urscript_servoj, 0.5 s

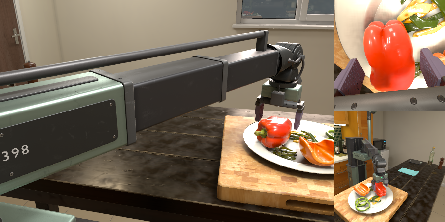R joints 34 200 184 -1 -90 -15, 699 -441 115, -1 -1 -100, -33 -94 1, 94. Torso joints 768. Base. Camera -111 -317 453, 90 22 -38, 24 -97 -1
servoj([0.5943, 0.200, 0.184, -0.0099, -1.5720, -0.2536])
rq_move(1)
set_torso([0.768])
set_base([0.000, 0.000, 0.0000])

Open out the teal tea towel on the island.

set_torso([0.792])
set_base([0.000, 0.000, -0.0003])
